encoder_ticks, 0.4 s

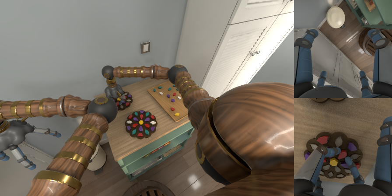R joints 36 78 -93 89 78 -87 0, 739 -160 29, -1 1 -100, 60 80 0, 28, tips 0 -24 179, 142 0 161, 0 24 179, -143 0 160. L joints -45 79 87 116 -81 -97 20, 604 328 119, 0 0 -100, 0 -100 0, 195, tips 0 110 179, 110 0 179, 0 -110 179, -110 0 179. Torso joints 343. Base. Head -32 46. Camera 107 -44 709, 59 -37 -72, -53 -85 0
2462,2937,989,3062,2940,1062,2050,28,0,-24,179,142,0,161,0,24,179,-143,0,160,1533,2949,3040,3368,1123,944,2276,195,0,110,179,110,0,179,0,-110,179,-110,0,179,343,0,0,2048,1685,2571

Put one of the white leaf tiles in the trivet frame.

2483,2961,999,3092,2960,1047,2044,29,0,-24,179,145,0,158,0,24,179,-145,0,158,1532,2949,3040,3368,1123,944,2276,195,0,110,179,110,0,179,0,-110,179,-110,0,179,344,0,0,2048,1684,2571
